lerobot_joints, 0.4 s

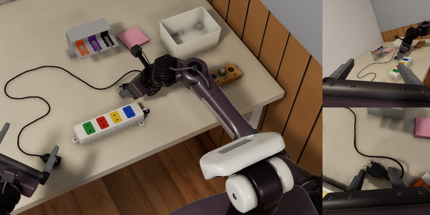R joints 50 -3 -22 57 -47 -57 37, 711 43 18, 50 36 -79, 59 -81 0, 57. L joints -27 35 55 133 -53 11 -142, 456 335 222, 87 -48 -7, -46 -78 -42, 110. Torso joints 622. Camera -238 243 1203, 57 -18 -80, -28 -96 2
{"right_j1.pos": 50.4, "right_j2.pos": -3.3, "right_j3.pos": -22.4, "right_j4.pos": 57.4, "right_j5.pos": -47.5, "right_j6.pos": -57.2, "right_j7.pos": 37.3, "right_grip.pos": 52, "left_j1.pos": -27.0, "left_j2.pos": 34.7, "left_j3.pos": 54.7, "left_j4.pos": 132.8, "left_j5.pos": -52.7, "left_j6.pos": 11.5, "left_j7.pos": -142.5, "left_grip.pos": 100, "t1.pos": 622.5}

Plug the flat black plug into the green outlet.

{"right_j1.pos": 50.6, "right_j2.pos": -3.4, "right_j3.pos": -22.4, "right_j4.pos": 57.0, "right_j5.pos": -47.5, "right_j6.pos": -57.3, "right_j7.pos": 37.2, "right_grip.pos": 31, "left_j1.pos": -27.0, "left_j2.pos": 34.7, "left_j3.pos": 54.7, "left_j4.pos": 132.8, "left_j5.pos": -52.7, "left_j6.pos": 11.5, "left_j7.pos": -142.5, "left_grip.pos": 100, "t1.pos": 622.5}
